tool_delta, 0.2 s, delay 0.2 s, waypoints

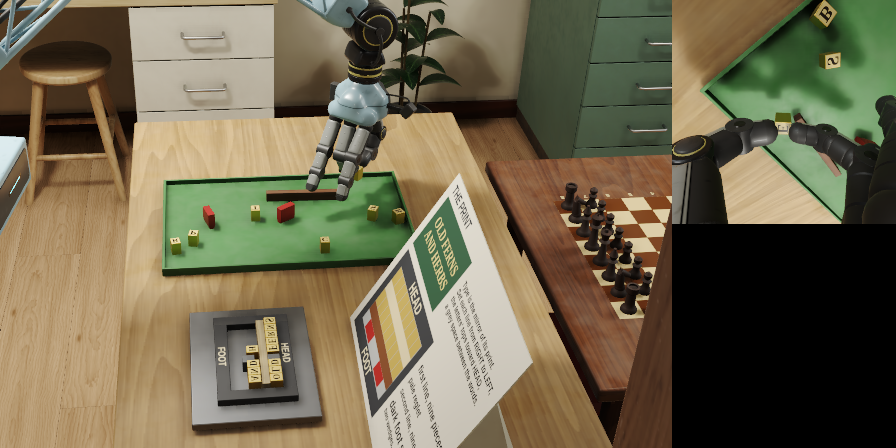R 68 965 1669, -3 100 -7, -52 -7 -85, 10, tips 0 -19 158, 30 104 172, 0 15 160, -30 107 171. Camera 1030, 2 55 84, 100 -3 0

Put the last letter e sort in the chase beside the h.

R514577485501503461490t500505498i500491504m500492496r500500500
